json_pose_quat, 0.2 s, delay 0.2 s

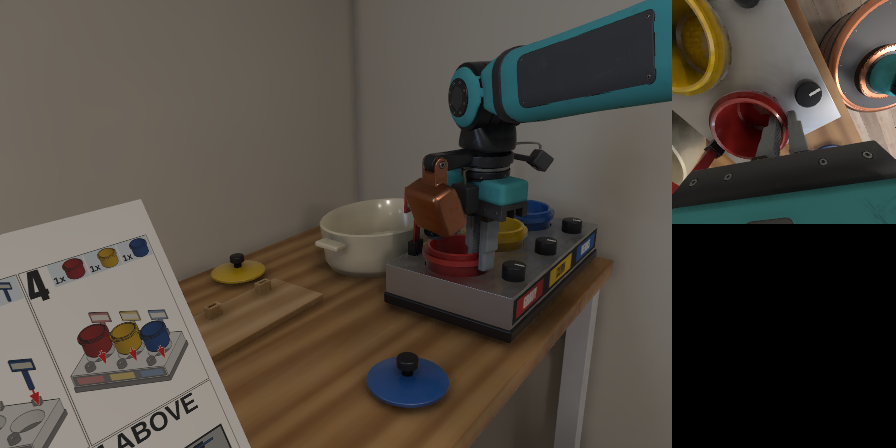R 327 -425 93, 0 0 -100, -71 71 0, 12. Camera 323 288 380, 27 -91 -31, -96 -27 -4
{"arm": {"position": [0.327, -0.425, 0.093], "rotation": [0.001, -0.382, 0.924, -0.002], "gripper": 0.012}}

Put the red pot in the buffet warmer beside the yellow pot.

{"arm": {"position": [0.327, -0.426, 0.092], "rotation": [0.000, -0.382, 0.924, -0.002], "gripper": 0.025}}
